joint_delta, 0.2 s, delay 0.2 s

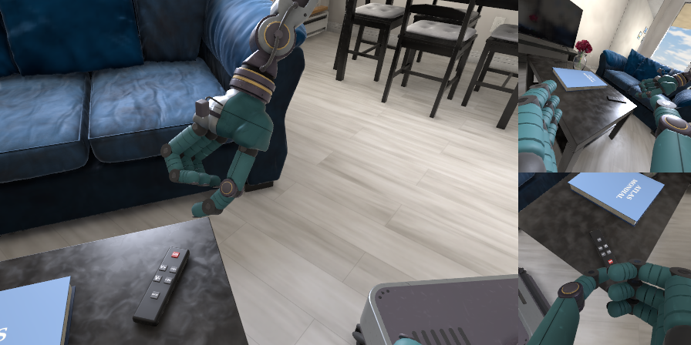R joints 60 83 33 88 118 -7 -139, 705 -271 573, 43 45 -78, 75 -66 3, 0, tips 0 0 232, 37 17 173, 0 18 173, -37 18 173. L joints 83 94 20 100 69 51 -90, 536 204 667, 83 -56 -7, -49 -78 39, 202, tips 0 120 232, 37 -117 234, 0 -117 234, -37 -117 234. Torso joints 142. Camera 644 246 1039, -8 -80 -60, -100 9 2

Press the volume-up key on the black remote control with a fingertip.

R421550494390535443501500t500500500i500500500m500500500r500500500 L500499500501499501501500
